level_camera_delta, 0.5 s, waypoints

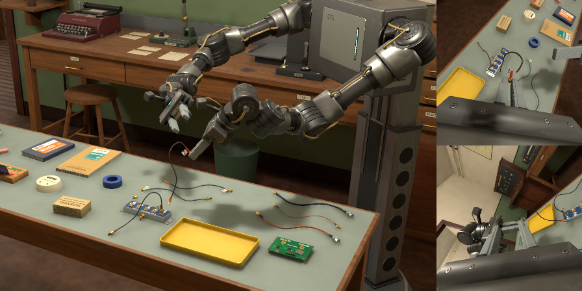R -96 615 1575, 18 4 -98, -58 81 -8, 38. L -53 670 1485, -63 77 9, 14 0 99, 7. Camera 849, 1 40 92, 100 -2 0

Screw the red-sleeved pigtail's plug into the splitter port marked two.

R500500500 L500500500500500500497
